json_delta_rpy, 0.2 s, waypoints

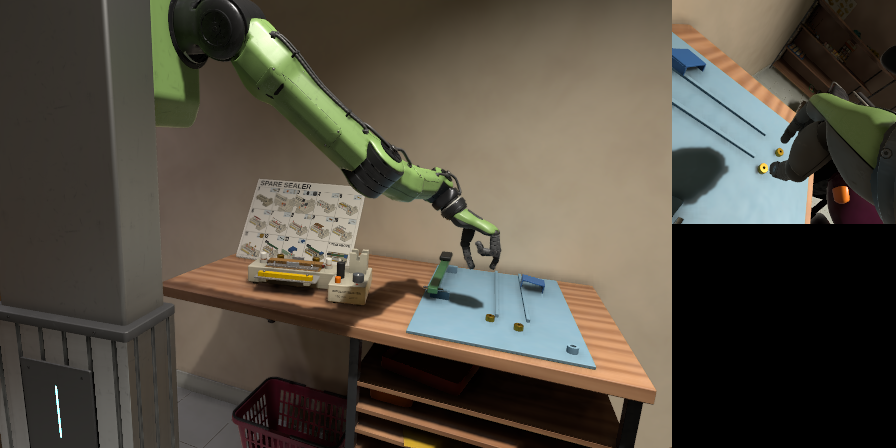R 407 -649 958, -7 -12 -99, -6 -99 12, 19, tips 15 23 125, 15 70 126, 6 43 74, -10 40 66. Base. Camera -617 -539 1235, 95 24 -20, 25 -97 4

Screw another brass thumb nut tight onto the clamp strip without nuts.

{"arm": {"position": {"x": 1.5, "y": 1.1, "z": 0.7}, "rotation": {"roll": 0.1, "pitch": 0.0, "yaw": -0.1}, "grip": 0.20, "thumb": {"thumb_x": 0.4, "thumb_y": -0.4, "thumb_z": 0.0}, "index": {"index_x": -0.2, "index_y": 0.2, "index_z": 0.0}, "middle": {"middle_x": -0.1, "middle_y": 0.0, "middle_z": 0.1}, "ring": {"ring_x": 0.0, "ring_y": -0.8, "ring_z": -0.4}}, "base": {"forward": 8.1, "left": -0.1, "turn_left": -2.0}}
